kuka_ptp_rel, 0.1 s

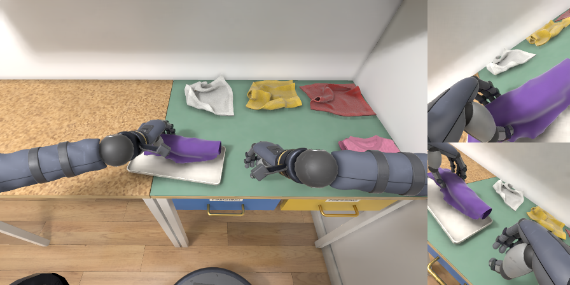R joints 75 50 -102 130 -153 55 -96, 438 -75 887, 1 22 -97, 94 33 9, 17, tips 15 31 125, 21 63 126, 4 63 125, -13 63 122, -27 65 110. L joints 53 61 -81 120 12 -49 82, 527 189 870, 26 -18 -95, -96 8 -28, 52, tips 17 -12 124, 21 -79 125, 4 -79 126, -13 -78 122, -28 -73 109. Torso joints 696. Base. Head 5 52. Camera 125 7 1400, 61 5 -79, 9 -100 0

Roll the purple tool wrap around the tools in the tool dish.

R: GRIP(15.9)
L: PTP_REL {A1 -0.43, A2 0.03, A3 0.15, A4 0.12, A5 -1.15, A6 0.01, A7 0.45}
L: GRIP(36.9)
